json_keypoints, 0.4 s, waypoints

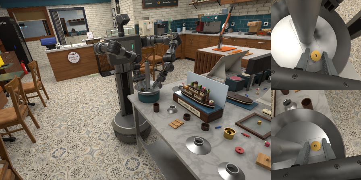R 524 1 123, 61 3 -79, 5 -100 0, 33. L 517 122 121, -35 -51 -79, -83 56 1, 33. Base. Camera 1598 -411 680, -85 28 -44, 35 93 -9
{"right": {"points": [449.8, -2.8, 217.4, 522.2, 27.4, 122.9, 524.9, -25.2, 122.8]}, "left": {"points": [558.3, 182.8, 215.7, 494.8, 136.7, 121.2, 538.6, 107.4, 120.8]}, "base": [0.0, 0.0, 0.000]}

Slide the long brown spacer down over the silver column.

{"right": {"points": [453.8, -13.6, 254.1, 525.8, 21.2, 160.8, 531.7, -31.2, 160.6]}, "left": {"points": [562.9, 201.8, 252.7, 499.7, 154.1, 158.8, 543.8, 125.4, 158.4]}, "base": [-0.1, 0.0, 0.000]}
